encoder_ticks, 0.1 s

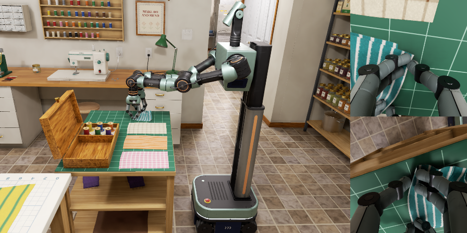R joints 53 -19 46 -10 -99 -151, 639 -53 877, 0 3 -100, -96 27 0, 5, tips 0 -5 146, 12 18 147, -12 16 146. L joints 63 -17 27 -7 -90 -159, 664 53 878, 1 -1 -100, 99 10 1, 0, tips 0 6 146, 12 -5 147, -12 -14 147. Torso joints 699. Base. Camera 493 1678 1582, -5 -92 -40, -100 4 3
2648,1837,2568,1937,921,327,5,0,-5,146,12,18,147,-12,16,146,2763,1852,2360,1966,1018,239,0,0,6,146,12,-5,147,-12,-14,147,699,0,0,2048

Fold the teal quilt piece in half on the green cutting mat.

2645,1839,2562,1937,931,326,0,0,1,143,12,11,145,-12,11,145,2769,1853,2337,1970,1027,242,0,0,1,145,12,-1,147,-12,-12,146,699,0,0,2048
